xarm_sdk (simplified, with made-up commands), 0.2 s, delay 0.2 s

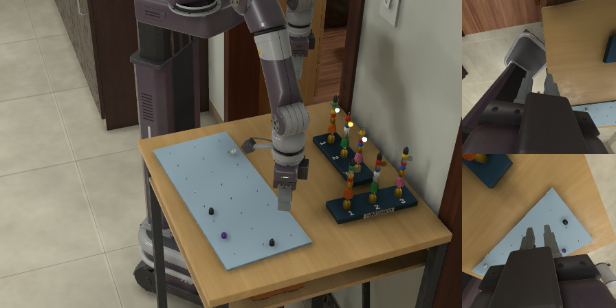R 443 -468 881, 0 1 -100, 31 -95 -1, 22. L 256 23 908, -1 0 -100, 48 -88 -1, 26. Camera 889 -1619 1937, -36 71 -60, 89 46 1
right.set_servo_cartesian([442.6, -468.5, 881.3, -179.5, -0.3, 17.8])
right.set_gripper_position(199)
left.set_servo_cartesian([256.2, 22.9, 907.6, -179.5, 0.3, 28.4])
left.set_gripper_position(239)

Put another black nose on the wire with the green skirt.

right.set_servo_cartesian([445.7, -537.5, 858.2, -180.4, 0.0, 17.3])
left.set_servo_cartesian([256.3, 23.1, 907.4, -179.5, 0.3, 28.6])
